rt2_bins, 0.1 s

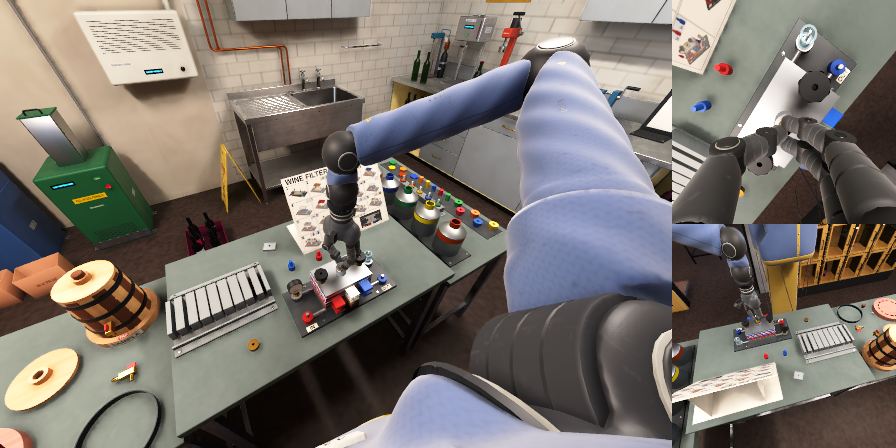R 550 -303 174, 0 0 -100, -86 -50 0, 0, tips 0 -7 176, 15 5 178, -15 6 177. Base. Camera 127 -48 773, 65 -36 -67, -49 -87 0

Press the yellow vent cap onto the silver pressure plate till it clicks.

0 128 128 127 128 128 128 255 128 128 128 128 128 128 128 128 128 128 128 128
